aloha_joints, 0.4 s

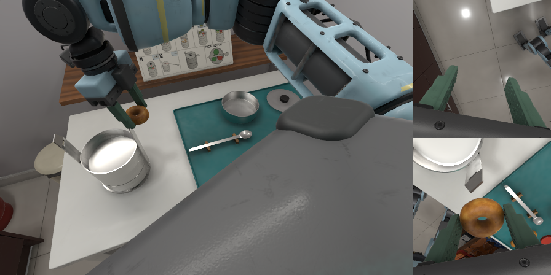R joints 124 21 -93 88 105 -102 28, 491 -102 260, -16 -13 -98, 63 -78 0, 55. L joints 122 73 -74 126 -74 107 8, 368 339 318, 0 0 -100, -74 -67 0, 62. Torso joints 429. Base. Head -39 54. Camera 159 -46 569, 46 -37 -81, -63 -78 0
[2.124, 1.273, -1.293, 2.194, -1.292, 1.876, 0.137, 0.57, 2.161, 0.367, -1.626, 1.528, 1.825, -1.772, 0.488, 0.50, 0.429, 0.000, 0.000, 0.000, -0.680, 0.944]

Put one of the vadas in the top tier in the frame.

[2.124, 1.272, -1.293, 2.194, -1.292, 1.875, 0.139, 0.57, 2.155, 0.151, -1.629, 1.281, 1.824, -1.768, 0.441, 0.48, 0.429, 0.000, 0.000, 0.000, -0.679, 0.943]
